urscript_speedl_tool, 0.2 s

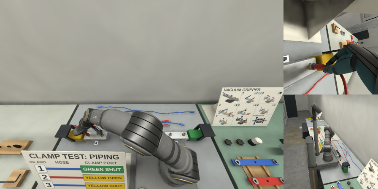R -349 582 212, -18 94 30, -86 0 -52, 0, tips 12 33 106, 13 48 106, 5 36 62. Base. Camera 700, 0 75 66, 100 0 0

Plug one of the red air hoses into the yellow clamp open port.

speedl(in_tool([0.002, 0.012, 0.011, 0.00, 0.00, 0.00]), a=5)
rq_move(255)
set_thumb([0.000, 0.000, 0.000])
set_index([0.000, 0.000, 0.000])
set_middle([0.000, 0.000, -0.006])
set_base([0.000, 0.000, 0.00])
